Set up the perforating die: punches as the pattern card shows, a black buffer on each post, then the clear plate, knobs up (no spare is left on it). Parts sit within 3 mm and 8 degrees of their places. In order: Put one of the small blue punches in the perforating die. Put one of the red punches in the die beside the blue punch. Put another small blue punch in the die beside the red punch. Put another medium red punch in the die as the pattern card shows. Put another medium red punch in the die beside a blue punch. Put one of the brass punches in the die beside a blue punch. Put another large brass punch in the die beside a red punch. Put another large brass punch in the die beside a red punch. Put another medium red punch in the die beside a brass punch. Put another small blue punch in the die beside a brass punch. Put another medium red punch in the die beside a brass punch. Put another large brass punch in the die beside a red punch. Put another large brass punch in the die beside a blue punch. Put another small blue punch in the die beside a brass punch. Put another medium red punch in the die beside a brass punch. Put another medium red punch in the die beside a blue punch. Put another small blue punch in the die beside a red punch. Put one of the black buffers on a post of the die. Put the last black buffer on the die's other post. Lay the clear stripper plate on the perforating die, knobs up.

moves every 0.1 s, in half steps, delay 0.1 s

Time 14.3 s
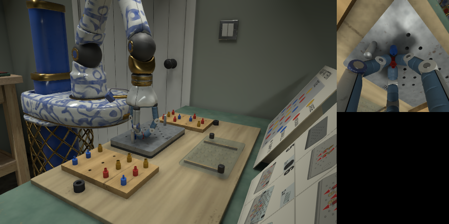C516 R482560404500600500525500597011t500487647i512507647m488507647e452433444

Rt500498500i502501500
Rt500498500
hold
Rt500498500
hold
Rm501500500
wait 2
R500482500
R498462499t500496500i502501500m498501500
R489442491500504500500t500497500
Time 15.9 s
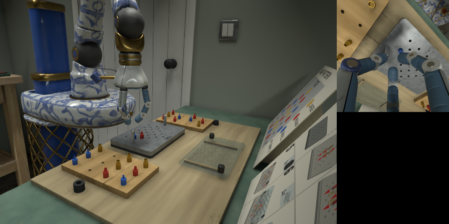C516 R473545396501600500533500595020t500481647i515509647m485509647e444428448

R430502433499512502500
R431508435498512499500
R440528445498510499500
R455546458499510502500
R474548474499512502500
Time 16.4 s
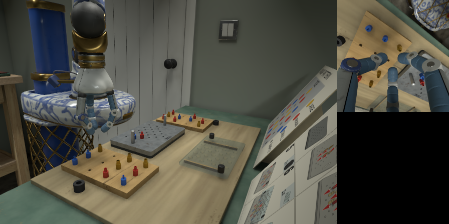C516 R455548378501600500542499591020t500481647i516509647m484509647e441431438

R489540489497512501500
R498522499
hold
R500500500500500500500
hold
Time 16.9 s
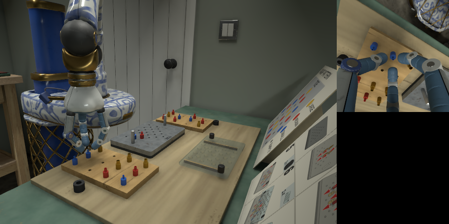C516 R451556375500600500549500587020t500481647i516509647m484509647e443435431

R500502500
R499510502
R499518502t500503500i497498500m503499500
R500522500t500505500i495497500m505498500
R500520500t500505500
R500512500t500505500i495497500m505497500
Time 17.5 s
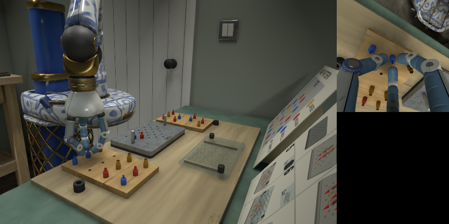C516 R451559375500600500549500587016t500484647i514508647m486508647e444437429

Rt500505500i495497500m505497500
Rt500501500i498499499m501499499
R499498502t500504498i493496496m506496496
R500482500t500508495i488493492m511493492
R502460501t500511494i486492491m514492491
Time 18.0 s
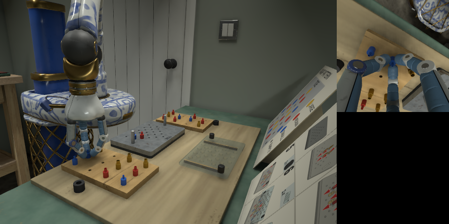C516 R451561375500600500549500587009t500487647i510506647m489506647e444437428

R511438509e495474543
R526428521
R548442541
R566466555
R574486562
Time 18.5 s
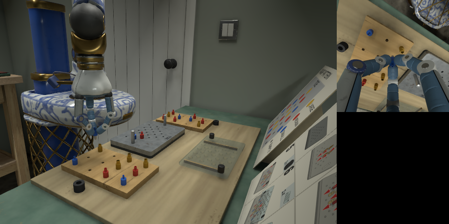C516 R457546380500600499549500587007t500488646i509505646m490506646e442431440

R578496564
R579500567
R579504565
R574516562
R566530555
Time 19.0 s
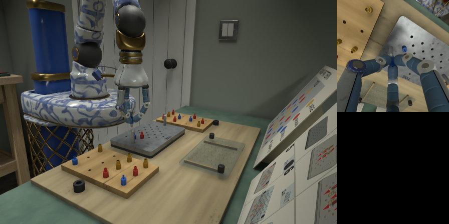C516 R478545397500600500549500587007t500488646i509505646m490506646e446428449

R542542534
R517548516
R505536504
R500518500
R498506499
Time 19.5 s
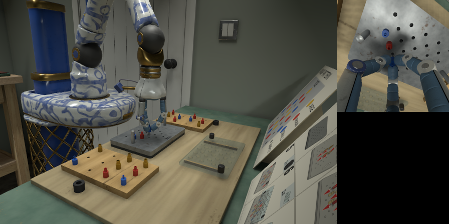C516 R488555406500600500549500587007t500488646i509505646m490506646e454432448

hold
hold
hold
R500502500
R499506502
R499510502
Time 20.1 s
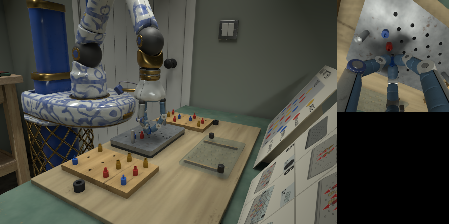C516 R488556406500600500549500587007t500488646i509505646m490506646e454432448

R500510500
R500510500
R500510500
R500510500t500509495i488494493m511494494
R500508500t500504498i494497497m505497497
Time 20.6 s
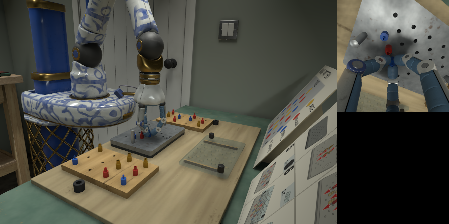C516 R487559406500600500549500587007t500488646i509505646m490506646e456433446

Rt500499500i501500500m499500500
Ri501500500m499500500
Rt500498500i502501500m499501500
Rt500498500i502501500m499501500
Rt500498500
Rm499501500
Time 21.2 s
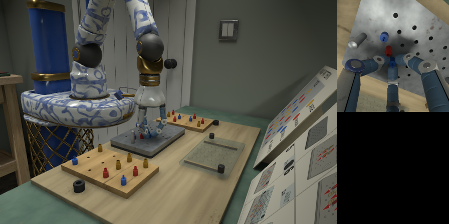C516 R487560406500600500549500587012t500486646i512506647m488507647e456434446

Ri502501500
hold
Ri501501500m499500500
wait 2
R500482500
R502462505t500497500i502502500m498501500e486484524
R513454527
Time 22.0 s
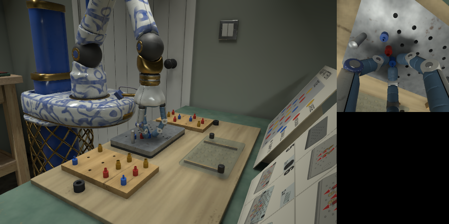C516 R487558406500600500549500587015t500484646i514508647m486508647e455433447

R525456551i502501500
R534468570m499501500
R538484580
R540496588
R542498588500500500500
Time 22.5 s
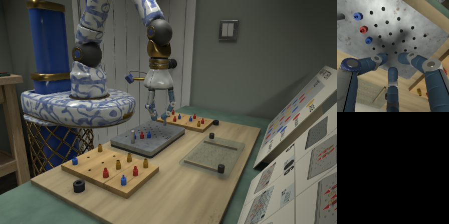C516 R494549420500600500549500587020t500482646i516509647m485509647e451428457

R542500588
R541504586
R538512580
R533520574
R523526550
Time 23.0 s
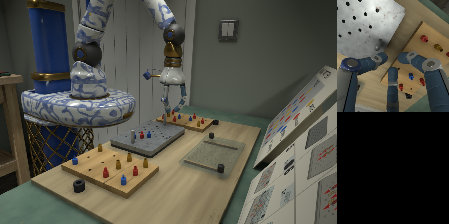C516 R505550444500600499549501587020t500482646i516509647m484509647e454428466

R513526527
R505516509
R501506503
hold
hold
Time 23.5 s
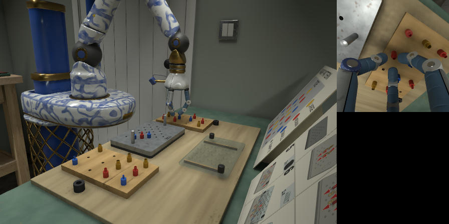C516 R509555452500600500549500587020t500482646i516509647m484509647e459430467

R500510500
R499522502t500502500i497498500m502499500
R501526503t500505500i495497500m504497500
R499524502
R500514500t500505500i495497500m504497500
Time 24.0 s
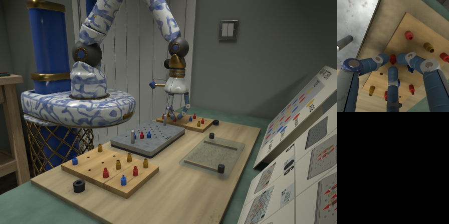C516 R509560452500600500549500587014t500485646i513507647m487508647e461432467

Rt500505500i495497500m505498500
Rt500505500i499500500m505498500
R500496500t500502498i495497497m504498497
R500482500t500506496i490494493m509495494e489494511
R497464497t500508495i486492491m512492492
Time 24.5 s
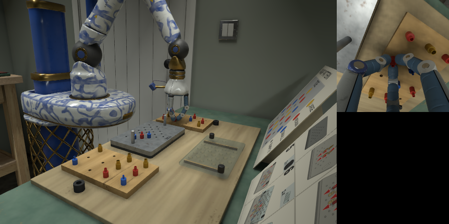C516 R509560452500600500549500587008t500488647i511506647m489506647e462433467

R482452482t500507497i490495494m509495495
R464452462m509495495
R449466445t500507496i490495494m510495494
R440484435t500508495i488494493m511494493
R434494430t500509495i487493492m513493492
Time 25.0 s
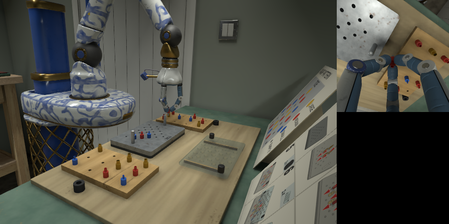C516 R500550443501600500549499587007t500488646i510505646m490506646e451427466

R432498429
R432500427
R434502428
R435504431
R440508435
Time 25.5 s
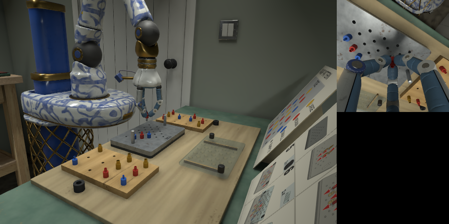C516 R482550423501600500549499587007t500488646i510505646m490506646e444425460

R455520451
R473530470
R490526487
R497514497
R499506502
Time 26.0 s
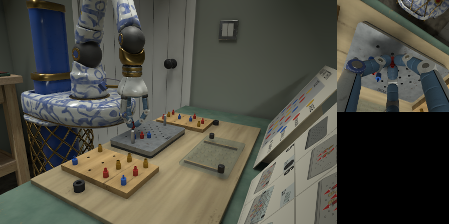C516 R474555414500600500549500587007t500488646i510505646m490506646e445427453

hold
R500500500
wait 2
R500502500
R500504500
R500506500
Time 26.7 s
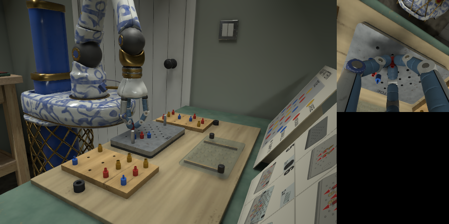C516 R474556414500600500549500587007t500488646i510505646m490506646e446427453

R498508499
R498510499
R500512500
R500512500i488494493m511493493
R500508500t500504498i494497497m505497497
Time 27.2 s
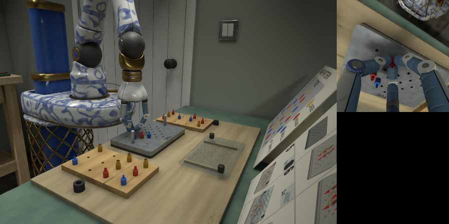C516 R473559414500600500549500587007t500488646i510505646m490506646e448428451

Rt500499500i501500500m500501500
Rm499501500
Rt500498500i501501500m499501500
Ri501501500
Rm499500500
hold
Rt500501500
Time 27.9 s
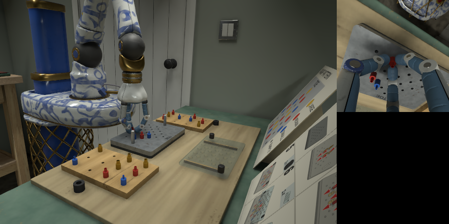C516 R473560414500600500549500587012t500486646i512506647m487507646e448429451

Rt500499500i502501500m499501500
hold
R500498500t500499501
R501484503t500499501i501501500
R504464506t500498500i501501500m499501500
R518462531t500497500i502502500m498502500
R535472564
R547484586
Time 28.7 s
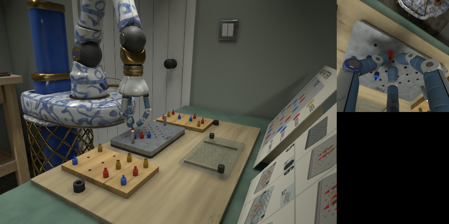C516 R475554417500600500549500587017t500483646i514508647m486508646e444426455

R553492593
R554498595
R554500595
R552504595e521504532
R551508592
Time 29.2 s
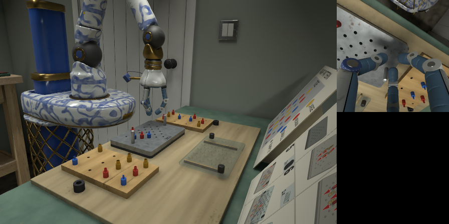C516 R489552441500600499549501587020t500482647i516509647m485509646e444425465

R540516572
R527522545
R514518523
hold
hold
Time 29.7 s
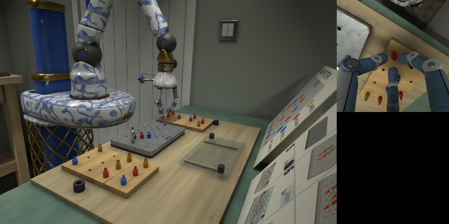C516 R498556458500600500549500587020t500482647i516509647m485509646e452427470

hold
R500510500
R500520500t500503500i498498500m502499500
R500524500t500505500i496497500m504497500
R498522499t500505500
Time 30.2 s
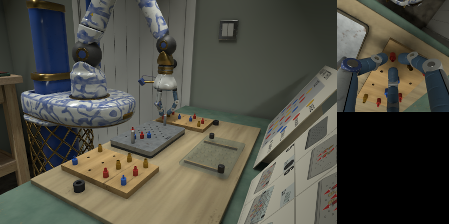C516 R498558458500600500549500587020t500482647i515509647m485509646e454428470

R498512499t500505500i495497500m504497500
Rt500505500i495498500m504498500
Rt500503500i495497500m504498500
R500496500t500503498i496498497m504498497
R500482500t500507496i491495494m509495494
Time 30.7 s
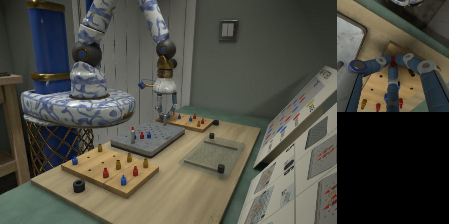C516 R498561458500600500549500587009t500488647i511506648m489507647e456429470

R500466496t500511494i486492490m513492491
R497454475m513492492
R496450451
R493464428
R491482412i488493493
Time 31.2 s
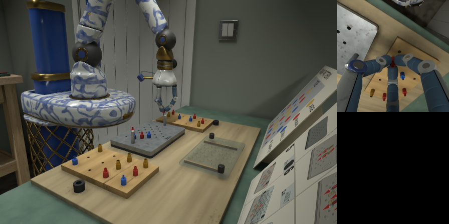C516 R497552453501600500549500587007t500489646i510506646m490506646e448426468

R492494404
R492498404
R490500403
R489502405
R490504407
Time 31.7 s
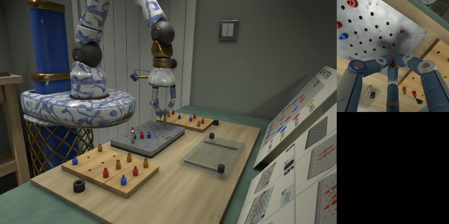C516 R495549427500600501549499587007t500489646i510506646m490506646e450427460

R491510412e527520466
R492522434
R495528464
R498524484
R500514496
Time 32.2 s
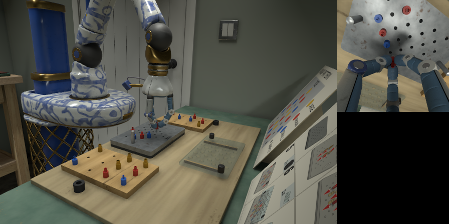C516 R493554408500600501549500587007t500489646i510506646m490506646e456432451

R500506500
hold
R500500500
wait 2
R502502501
R502506501
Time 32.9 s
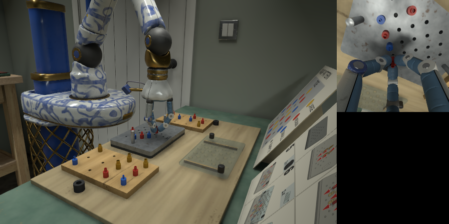C516 R493556407500600500549500587007t500489646i510506646m490506646e457433450

R501510498
R500510500
R500500500
hold
hold
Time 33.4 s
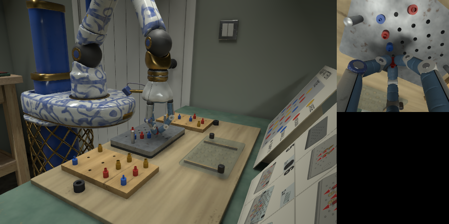C516 R493557407500600500549500587006t500489646i510505646m490506646e458434449

hold
hold
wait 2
R500500500
R500498500
hold
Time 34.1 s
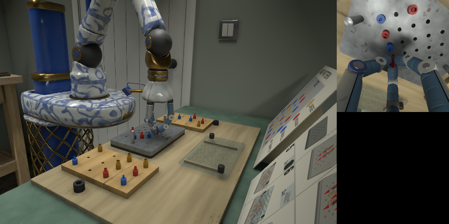C516 R493556407500600500549500587007t500489646i510505646m490506646e458434449

R497500501
R497504501
R500508500
R500510500
R500510500
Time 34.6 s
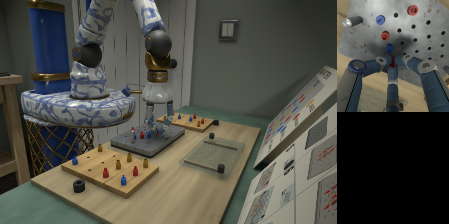C516 R493558407500600500549500587007t500489646i510505646m490506646e458434449

R500510500
R500510500t500506497i493496496m507496496
Rt500501499i499499499m501499499
Rt500499500i501500500m499500500
Rt500498500i501501500m499500500
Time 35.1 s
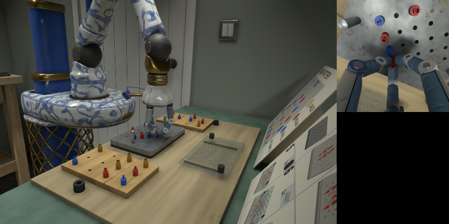C516 R493560407500600500549500587009t500488646i511506646m489506646e459435448

Rt500498500i501501500m498501500
Rt500498500i501501500
Ri501501500
Rt500498500
Ri501501500
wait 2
R499478497i501500500
R496460490t500497500i503501500m497502500
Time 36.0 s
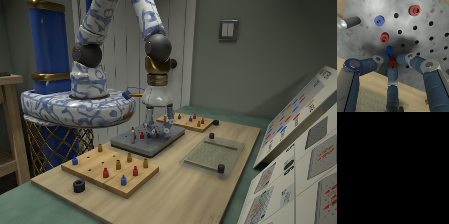C516 R493559407500600500549500587015t500484646i513508646m487507646e459435448

R481462458
R467476422t500498500
R460488402m499501501
R458496401
R458504403
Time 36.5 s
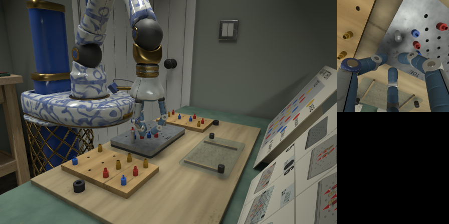C516 R486552390500600500549500587021t500482646i516509646m484509646e455434443

R460510406
R471518432e507528457
R482522458e509522471
R490514481
hold
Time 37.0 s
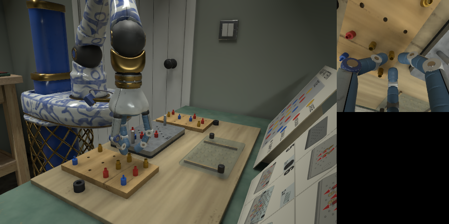C516 R478556371500600500549500587021t500482646i516509646m484509647e455441430

hold
R502500501500500500500
hold
R500502500
R502510501
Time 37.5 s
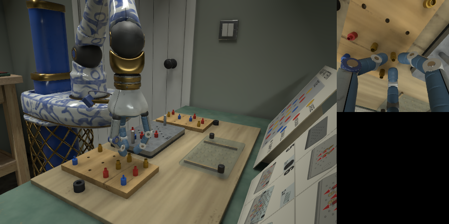C516 R478556371500600500549500587021t500482646i516509646m484509647e455442430

R502518501t500502500i498499500m503498500
R502522501t500505500i496498500m505497500
R501520503i496498500
R501512503t500505500i496498500m505497499
R500504500t500505500i496498500m505497499
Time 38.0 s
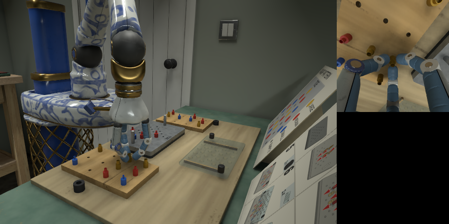C516 R478561372500600500549500587012t500486646i513507647m488507647e457444428

Rt500505500i496498500m505497500
R500498500t500502499i497499499m503498499
R500482500t500506496i492495495m508495495
R500464504t500510494i487492492m513493491
R505452524t500511494i487492491m514492491
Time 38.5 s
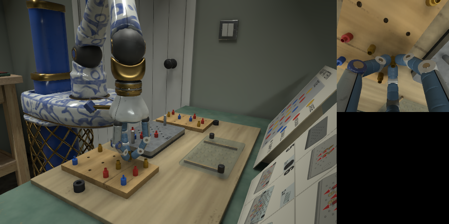C516 R478559372500600500549500587007t500488647i511506647m490505647e456443428

R511450548
R514464573t500510495i487493492m513493492
R518482589
R521494593
R520498594
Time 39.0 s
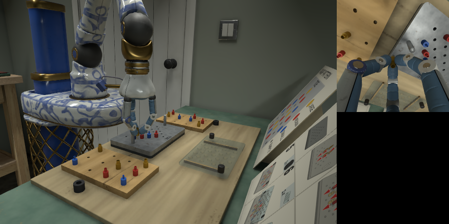C516 R482550389500600499549500587007t500489646i510506646m491505646e452434441

R518504594
R517510587
R513520564
R508528538e518504509
R504524517
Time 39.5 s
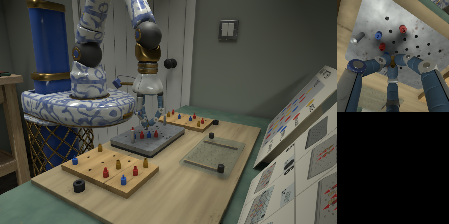C516 R486553410500600500549500587007t500489646i510506646m491505646e450429451

R500516504
hold
hold
hold
R500500500
R503504499
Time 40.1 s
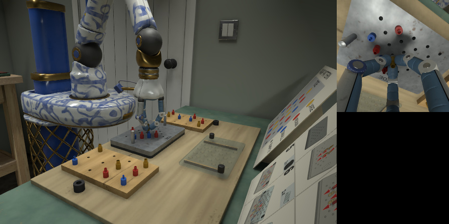C516 R486556411500600500549500587007t500489646i510506646m491505646e453431451

R503508499
R501510498
R498510499
R500510500
R500510500t500508496i490493494m511494493
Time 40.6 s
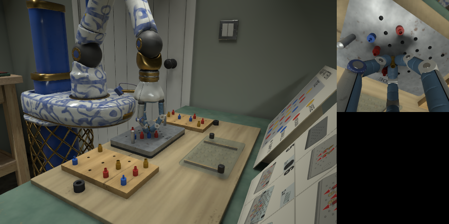C516 R486558411500600500549500587007t500489646i510506646m491505646e454431450

R500508500t500504499i496497498m505497498
Rt500499500i500501500m499500500
Ri501501500m499501500
Rt500498500i501501500m498501500
Rt500498500i502501500
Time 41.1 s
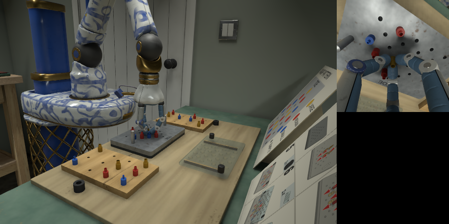C516 R486560411500600500549500587010t500487647i512507647m489506647e455432449

Rm499501500
hold
Rm498501500
Rt500499500
hold
hold
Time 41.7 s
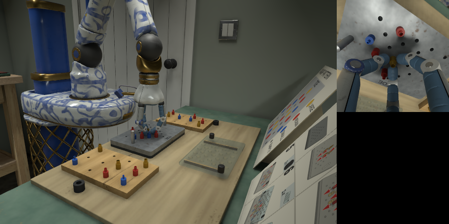C516 R486560411500600500549500587014t500485647i514508647m487507647e455432449

hold
hold
R500480500
R495462496t500498500i502501500m498501500
R476454479
